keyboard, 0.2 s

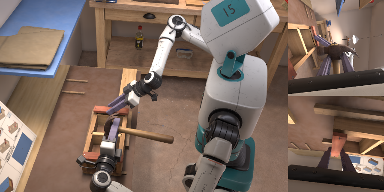R -91 1013 1045, -71 71 2, -6 -3 -100, 34. L -49 889 829, 14 0 99, 0 -100 0, 32. Base. Camera 1974, 4 66 75, 100 -6 0

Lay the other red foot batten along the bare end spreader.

R> a2 f7 x34 L> x31
